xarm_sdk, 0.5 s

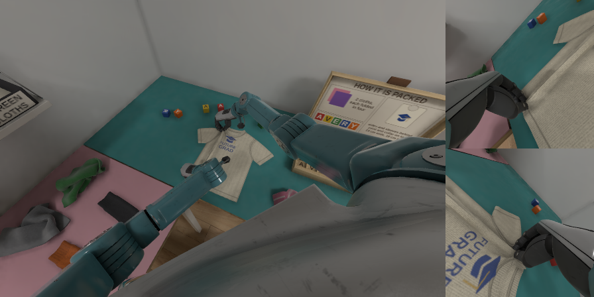R 595 -275 795, 0 1 -100, 77 64 1, 0, tips 12 45 121, 22 55 124, 4 57 125. L 408 -52 795, 0 0 -100, -82 -57 0, 0, tips 17 -42 123, 22 -57 125, 5 -55 124. Base. Head -26 56. Camera 107 -31 1426, 51 -25 -83, -44 -90 0
right.set_servo_cartesian([594.8, -274.6, 794.6, 179.7, -0.3, 129.7])
right.set_gripper_position(0)
right.move_thumb(12.3, 45.2, 121.2)
right.move_index(21.8, 54.6, 124.1)
right.move_middle(4.0, 56.7, 124.6)
left.set_servo_cartesian([408.2, -52.4, 795.2, -179.8, -0.1, -55.6])
left.set_gripper_position(0)
left.move_thumb(16.9, -42.1, 122.6)
left.move_index(21.6, -56.7, 124.7)
left.move_middle(5.4, -55.4, 124.1)
base.move(0.0, 0.0, 0.0)
head.move(-26.4, 55.7)

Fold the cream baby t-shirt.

right.set_servo_cartesian([594.0, -276.5, 802.4, 179.9, -0.3, 129.7])
right.move_thumb(20.6, 77.6, 102.6)
right.move_index(18.8, 30.6, 112.2)
right.move_middle(4.8, 41.7, 117.8)
left.set_servo_cartesian([408.0, -52.6, 803.5, -180.0, 0.1, -55.5])
left.move_thumb(21.1, -76.5, 102.4)
left.move_index(19.0, -31.1, 111.6)
left.move_middle(4.6, -44.4, 118.1)
base.move(-0.1, -0.1, 0.0)
head.move(-26.2, 55.7)
